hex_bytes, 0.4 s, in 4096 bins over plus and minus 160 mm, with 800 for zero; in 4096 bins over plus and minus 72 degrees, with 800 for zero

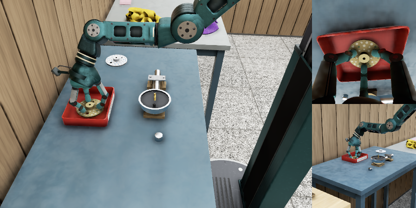R -210 582 673, 0 100 0, 62 0 79, 44, tips 0 -30 152, 27 15 152, -26 15 152. Base. Camera 606, 1 65 76, 100 -2 0

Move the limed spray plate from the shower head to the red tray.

80881166B804805807ADA8007F480B7EE7F7804800800800800800800
